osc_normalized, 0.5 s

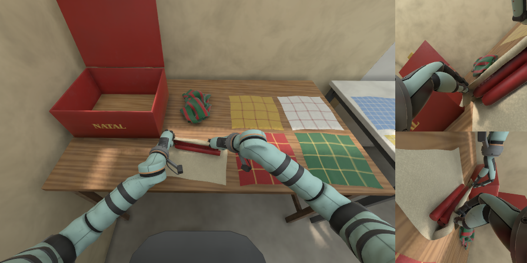R 486 -78 863, 57 -9 -81, 16 99 0, 0, tips 13 36 103, 18 47 105, 3 46 105. L 514 106 866, 62 -7 -78, -78 8 -62, 0, tips 12 -34 106, 18 -43 106, 2 -40 106. Base. Head 0 46. Camera 120 0 1397, 63 0 -78, 0 -100 0

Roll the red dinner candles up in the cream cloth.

[-0.063, 0.012, -0.080, -0.044, -0.278, 0.001, 1.00, 0.000, 0.000, 0.000, 0.000, 0.000, 0.000, 0.000, 0.000, 0.000, -0.041, -0.001, -0.045, -0.019, -0.204, 0.000, 1.00, 0.000, 0.000, 0.000, 0.000, 0.000, 0.000, 0.000, 0.000, 0.000, 0.000, 0.000, 0.000, 0.000, 0.000]
